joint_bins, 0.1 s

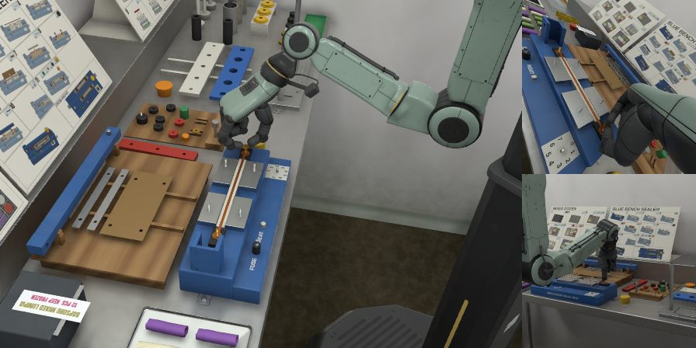R joints -29 -5 116 24 -82 -38, 396 285 85, 0 0 -100, 35 94 0, 3, tips 22 39 130, 24 68 131, 8 53 81, -13 50 73. Torso joints 798. Base. Camera -379 912 855, 57 -50 -65, -63 -77 4

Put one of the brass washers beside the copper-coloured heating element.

128 128 128 128 128 128 0 128 128 128 128 128 128 128 128 128 128 128 128 128 128 128 128
